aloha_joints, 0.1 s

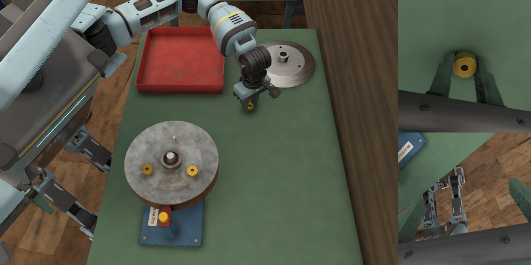R joints 20 136 45 115 -38 91 -131, 354 -247 355, 0 0 -100, 0 -100 0, 110. L joints 127 70 -108 100 -90 78 3, 490 431 20, 0 1 -100, -46 -89 -1, 27. Torso joints 356. Base. Camera 712 -211 882, -31 45 -84, 87 49 -6
[2.217, 1.214, -1.885, 1.747, -1.576, 1.363, 0.049, 0.25, 0.355, 2.376, 0.786, 2.009, -0.655, 1.590, -2.284, 1.00, 0.356, 0.000, 0.000, 0.000]

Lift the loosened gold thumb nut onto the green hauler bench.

[2.213, 1.213, -1.888, 1.749, -1.578, 1.358, 0.053, 0.00, 0.354, 2.378, 0.786, 2.008, -0.655, 1.590, -2.284, 1.00, 0.355, 0.000, 0.000, 0.000]
